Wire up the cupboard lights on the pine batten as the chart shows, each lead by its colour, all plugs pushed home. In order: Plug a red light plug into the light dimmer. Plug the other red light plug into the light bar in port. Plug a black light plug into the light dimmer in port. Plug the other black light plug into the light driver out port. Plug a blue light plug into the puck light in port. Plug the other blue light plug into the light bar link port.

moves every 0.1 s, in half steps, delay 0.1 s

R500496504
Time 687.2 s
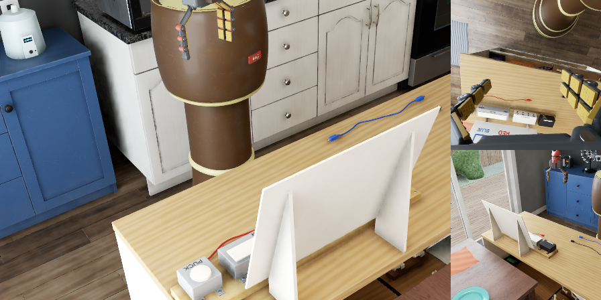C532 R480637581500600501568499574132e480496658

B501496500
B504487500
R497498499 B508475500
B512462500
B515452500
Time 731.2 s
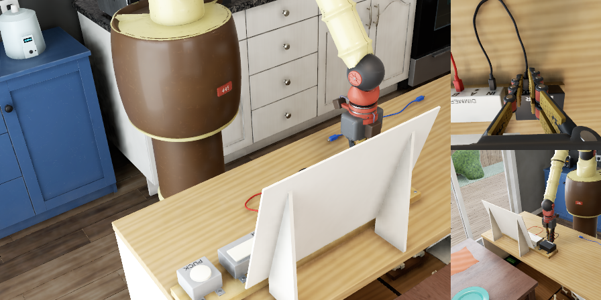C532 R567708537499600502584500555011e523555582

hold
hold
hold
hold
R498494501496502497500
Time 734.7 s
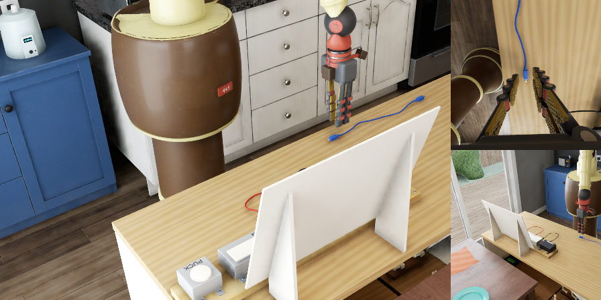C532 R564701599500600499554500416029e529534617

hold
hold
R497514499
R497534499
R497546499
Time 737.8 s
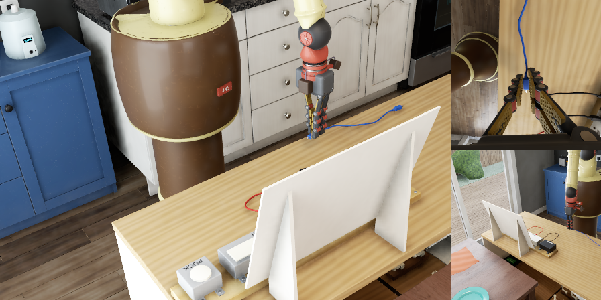C532 R542702580500600501572500430011e516533601

R404498427498466501500
R404498427498466501500
R407496423497464504500
R406496421497462504500
R406498421498462501500
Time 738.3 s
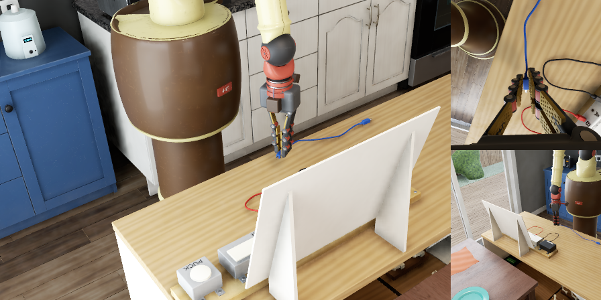C532 R518702560500600501590500457011e499532587

R408498422498462501500
R409498420499460503500
R413498418499460503500
R418498413499460503500
R420496410496460502500
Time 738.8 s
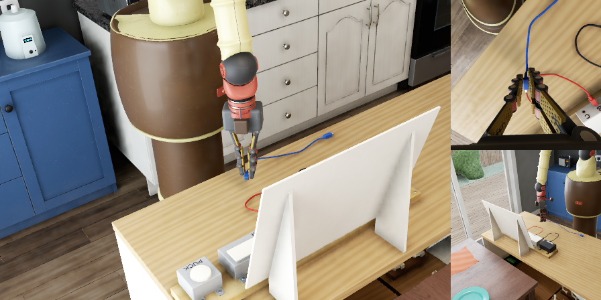C532 R495702538501600501600499492011e481535575

R423498411496462502500
R425498410499462503500
R426496407499464503500
R427496406498466501500
R431498405496466502500
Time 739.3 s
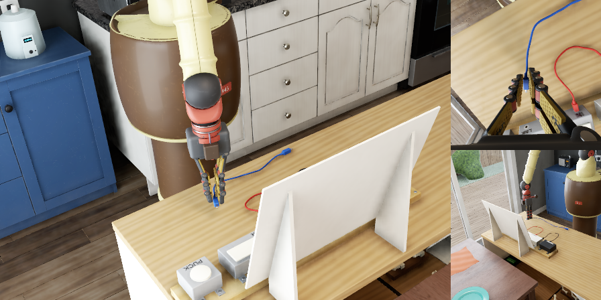C532 R475702513501600501597499525011e467541565

R436498402496468502500
R444496398496472502500
R452498397498474501500
R462506400498478501500
R474514406498482501500
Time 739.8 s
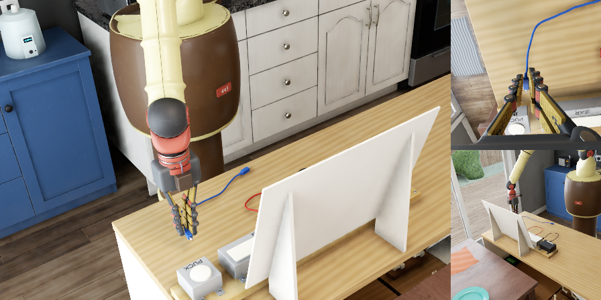C532 R461703486501600501587499549011e458554555

R492518428496488502500
R504518454496494502500
R508510480
hold
hold
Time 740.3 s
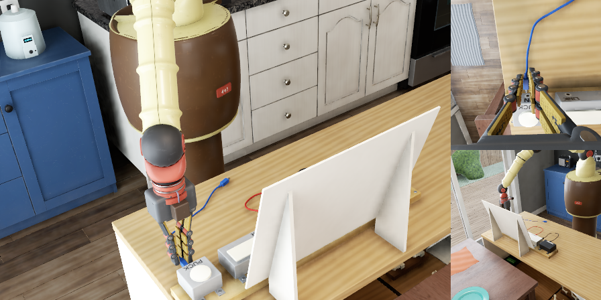C532 R461708474500600500584500554011e458564550

hold
hold
hold
hold
R504496505
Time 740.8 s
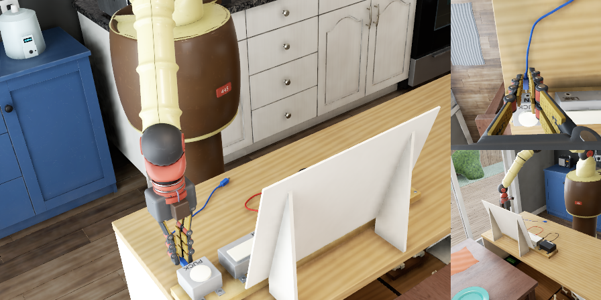C532 R461708474500600500584500554011e458564550

R503496505
hold
R499496503
hold
R501496502
R504496498
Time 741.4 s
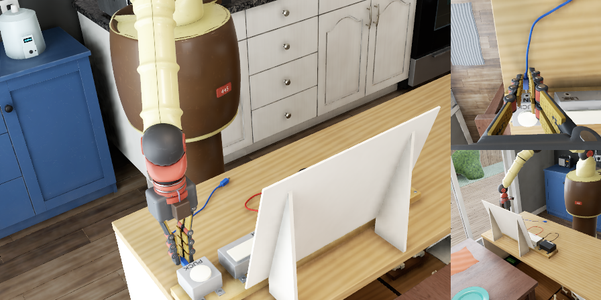C532 R461708474500600500584500554011e458564550

R506494495
R507494492
R507494492
R505496493
R505496493
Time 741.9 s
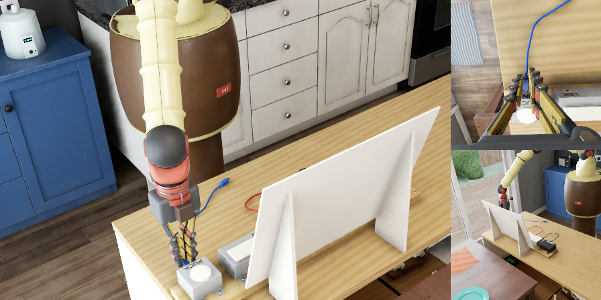C532 R463708472500600501584500554011e459566549

R506496490
R509494487
R510494484
R512494483
R513494480
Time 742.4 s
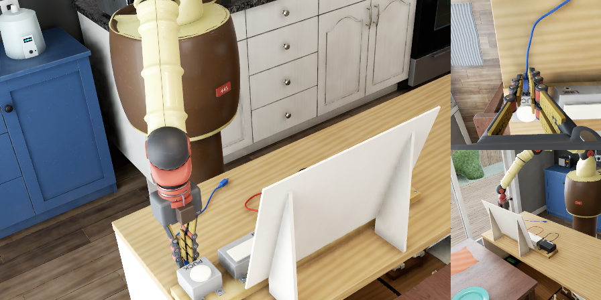C532 R464708470499600502584500554011e460568548

R511494481
R499496503497500499500
hold
hold
hold
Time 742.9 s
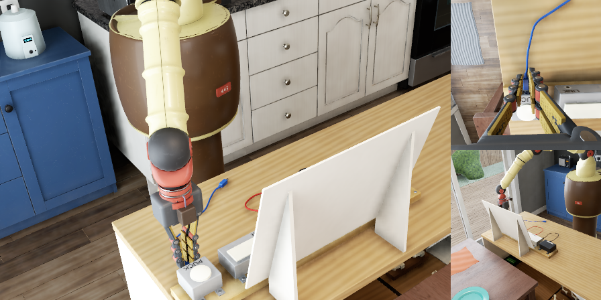C532 R464708470499600502584500554011e460568548

hold
hold
R499494503496500497500
hold
R500494504
hold
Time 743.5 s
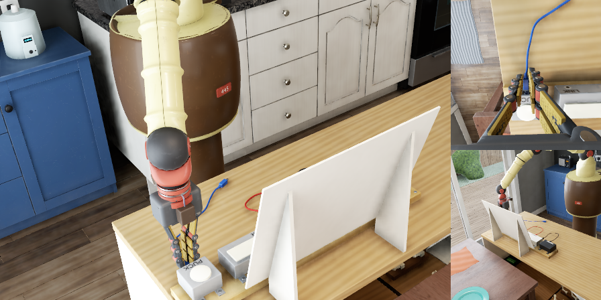C532 R464708470500600501584500554011e459567549

hold
R500494504498500501518
hold
hold
hold
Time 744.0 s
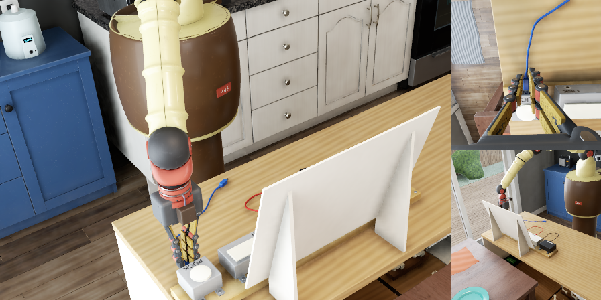C532 R464708470499600500584501554011e459566549

hold
hold
hold
R499496503
R498482510500500500531
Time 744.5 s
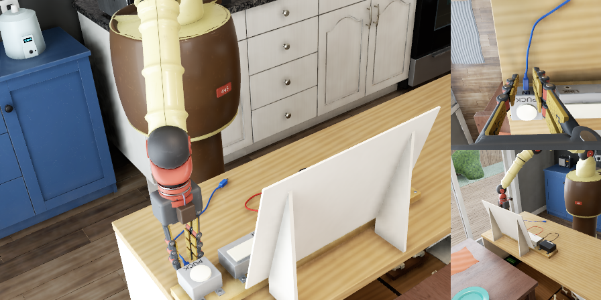C532 R464708471500600500584500554029e459566549

R496458524
R503444552500484500500
R516450588500458500500
R530468606500440500500
R533484604502432499500
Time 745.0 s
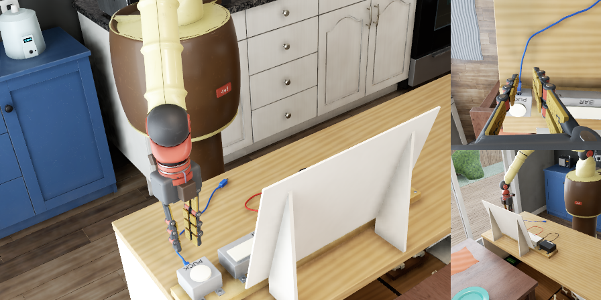C532 R466698484500600499572501570033e461548558

R532494593502428499500
R531498585503426501500
R528498580503426501500
R528496580502426499500
R529496582502428499500
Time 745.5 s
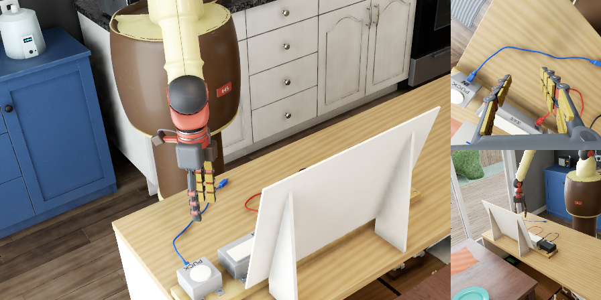C532 R474697509500600500506500600060e466539566

R529496582500428500500
R530496583500428500500
R529496586502428499500
R531500591502430499500
R533506595500432500500
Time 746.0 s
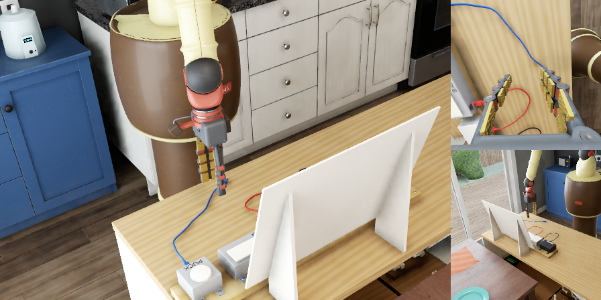C532 R481697529501600500448500585060e472532574

R531514590500444500500
R524520573500462500500
R514518547502480499500
R505508520502492499500
hold
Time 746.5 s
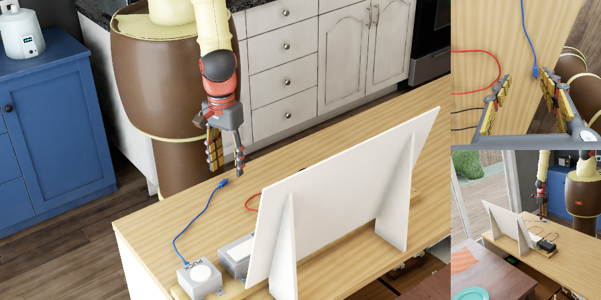C532 R487701547500600500420500560060e477532578

hold
hold
hold
hold
R500496504
hold
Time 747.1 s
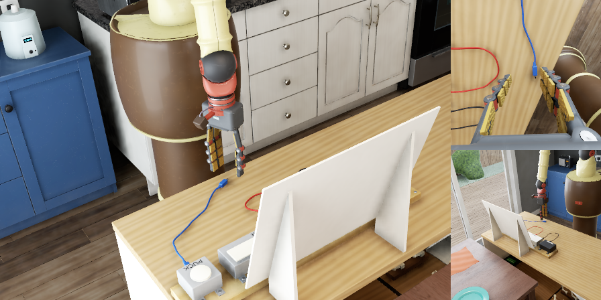C532 R487701547501600500420500560060e477532578

R499496503
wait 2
R486512507500498500469
R471528510500496500500
R468542511500496500500
R475546508498496501500
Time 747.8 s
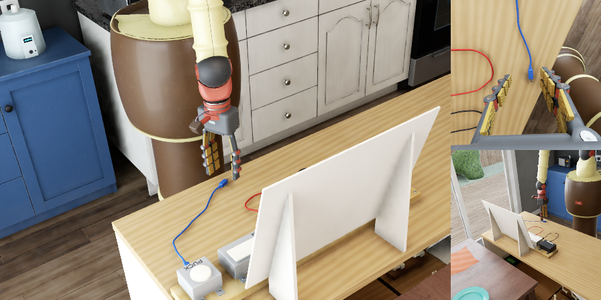C532 R483707548501600501419500558060e474536575

R487540506
R497526504
R502510504
R500500504
hold
